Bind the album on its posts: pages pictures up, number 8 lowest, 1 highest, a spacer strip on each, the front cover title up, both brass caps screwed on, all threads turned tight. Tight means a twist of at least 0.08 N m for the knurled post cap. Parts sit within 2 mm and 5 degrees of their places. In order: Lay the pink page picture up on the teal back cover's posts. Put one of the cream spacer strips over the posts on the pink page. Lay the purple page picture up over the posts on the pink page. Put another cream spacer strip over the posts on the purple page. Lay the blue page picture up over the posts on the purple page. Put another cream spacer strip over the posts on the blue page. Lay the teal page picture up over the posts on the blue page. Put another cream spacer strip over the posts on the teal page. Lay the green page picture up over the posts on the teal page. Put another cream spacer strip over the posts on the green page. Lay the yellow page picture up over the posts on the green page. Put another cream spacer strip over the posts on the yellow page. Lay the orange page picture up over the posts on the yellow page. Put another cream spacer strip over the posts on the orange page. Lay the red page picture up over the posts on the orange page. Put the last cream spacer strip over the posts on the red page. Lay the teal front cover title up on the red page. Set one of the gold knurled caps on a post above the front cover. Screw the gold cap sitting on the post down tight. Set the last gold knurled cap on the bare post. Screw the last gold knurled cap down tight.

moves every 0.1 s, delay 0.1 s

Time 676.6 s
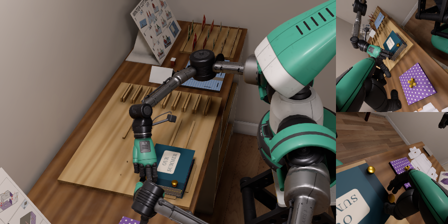C536 R486759512500600500515500401028t515525624i523569625m506569625r490541565l479539559e534702598 L488724440472596509472501404019t517477607i517430608m506456574r490460566l479461559e566693383

R498501500
R496501500
R496501500
R497502500
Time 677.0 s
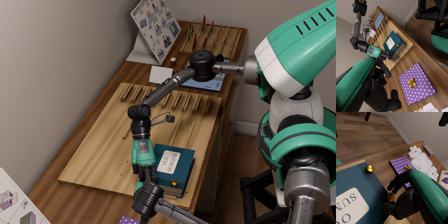C536 R485760512501600501515501401028t515525624i523569625m506569625r490540566l478539559e533702597 L488724440472596509472501404019t517477607i517430608m506456574r490460566l479461559e566693383

hold
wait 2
Rt500504500i500495500m500496500
hold
Rt500504500i500495500m500496500
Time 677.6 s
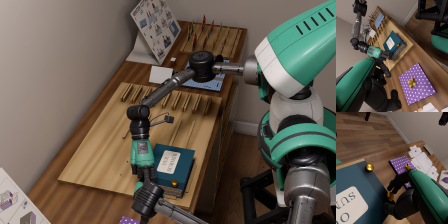C536 R485760512501600501515501401026t515526624i523567625m506568625r490540566l478539559e533703596 L488724440472596509472501404019t517477607i517430608m506456574r490460566l479461559e566693383

Rt500504500i500495500m500496500
Ri500497500m500496500
Rt499504500i500500499m500496500
Rt499500500i500498499m500501500
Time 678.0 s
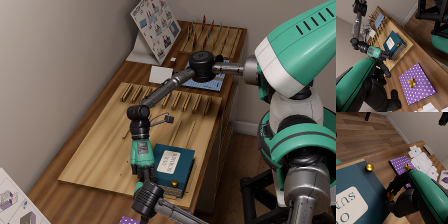C536 R485760512501600501515501401017t515530625i524563626m506562625r490540566l478539559e533703596 L488724440472596509472501404019t517477607i517430608m506456574r490460566l479461559e566693383

Rt501508497i499493498m500497498r500500499l500500499
Rt502516495i499489498m500493497r500500497l501500497
Rt502519494i498489497m500491497
Rr500500497l501501497
Ri498489496r500500497
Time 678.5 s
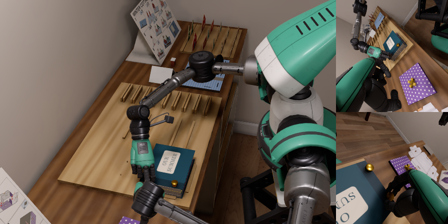C536 R485760512501600501515501401014t515532624i524561626m506561625r490540563l479539557e533703596 L488724440472596509472501404019t517477607i517430608m506456574r490460566l479461559e566693383

Rt502519493i498488496m499491496l501501498
Rr500500497l500500498
Rt502520493l500500498
R500500500500504500500i498488496r500501497l500500498
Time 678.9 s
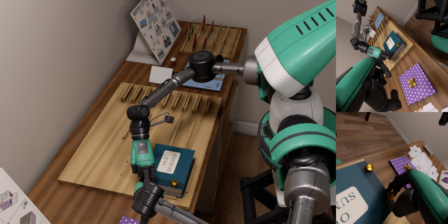C536 R485760512501600501515501401013t515532624i524561626m506561625r490540560l479540554e533703596 L488724440472596509472501404019t517477607i517430608m506456574r490460566l479461559e566693383

R500500500500511500500t503521493m500491496l500501498
R500500500500519500500t503521492r500501498
R501500500500526500500e507489515
R501500500500527500500
